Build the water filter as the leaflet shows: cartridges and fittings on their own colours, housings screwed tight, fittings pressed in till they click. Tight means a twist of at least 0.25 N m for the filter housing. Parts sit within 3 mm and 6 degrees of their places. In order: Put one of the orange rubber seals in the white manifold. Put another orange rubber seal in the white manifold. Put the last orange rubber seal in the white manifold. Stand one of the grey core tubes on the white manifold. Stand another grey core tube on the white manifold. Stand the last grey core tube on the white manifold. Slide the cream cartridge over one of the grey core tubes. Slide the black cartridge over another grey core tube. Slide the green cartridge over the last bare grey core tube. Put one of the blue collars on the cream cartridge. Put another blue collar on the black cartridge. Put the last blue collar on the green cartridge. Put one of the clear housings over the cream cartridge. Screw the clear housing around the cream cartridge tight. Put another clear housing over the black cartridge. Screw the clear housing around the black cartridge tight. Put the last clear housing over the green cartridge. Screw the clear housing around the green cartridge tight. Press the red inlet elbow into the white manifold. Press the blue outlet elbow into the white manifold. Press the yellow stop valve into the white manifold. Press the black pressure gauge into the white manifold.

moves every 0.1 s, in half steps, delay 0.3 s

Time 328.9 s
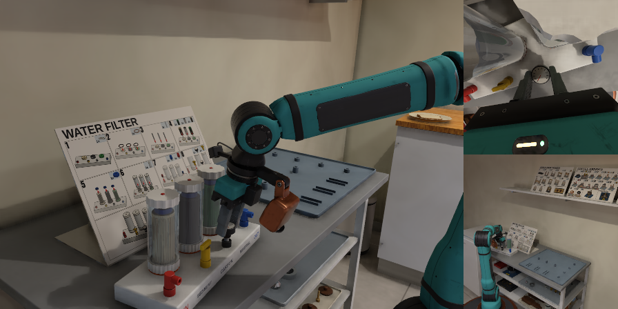C517 R501598439480597513555500584034

hold
hold
R502506499
R502500499
R502496499
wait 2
R502494499500500500515
hold
R502496499
hold
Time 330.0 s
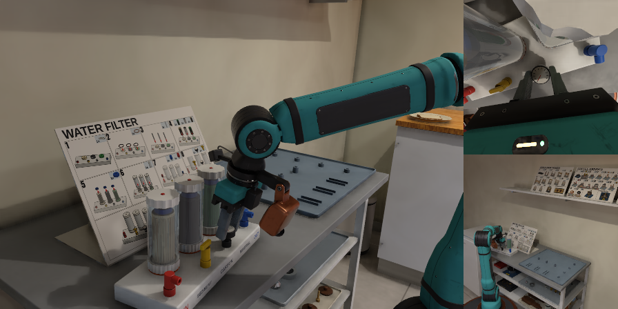C517 R501600439480597513555500584035

R502496499
R502486499
R502472499
R504448498
R507426497500500500508
R516408492497500497500
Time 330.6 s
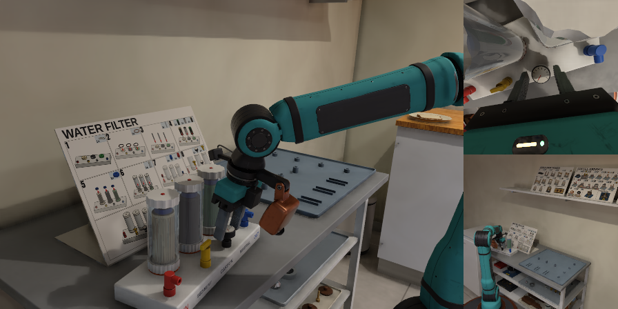C517 R501599439480597513555500584050

R522400490496500495513
R529398487493500490500
R532400483492500488509
R534406482492500488500
R532414483493500490500
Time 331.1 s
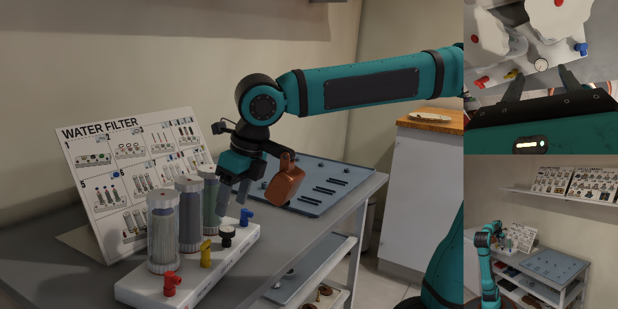C517 R503583438482598512555501584071

R525432486
R516454492498500496500
R509476496
hold
hold
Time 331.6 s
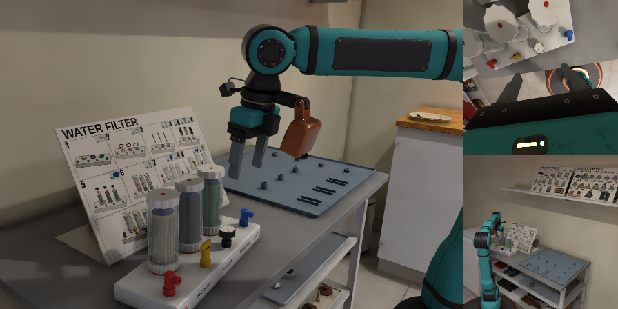C517 R510562434489599506555501584080

hold
hold
hold
hold
hold
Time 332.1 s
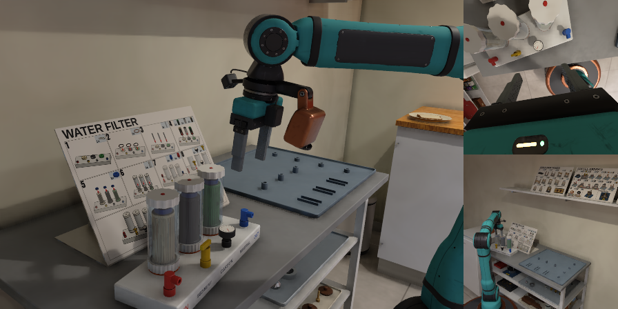C517 R511560434490599506555500584080

hold
hold
hold
hold
hold
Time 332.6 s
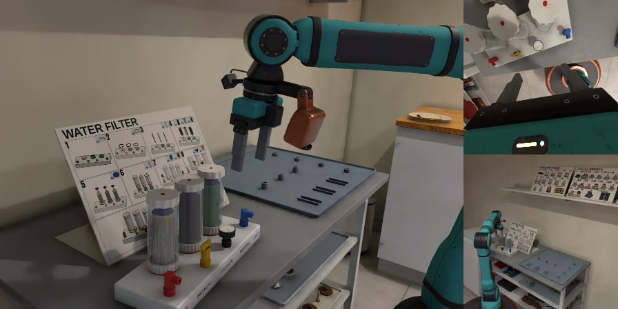C517 R511560434490599506555500584080

done
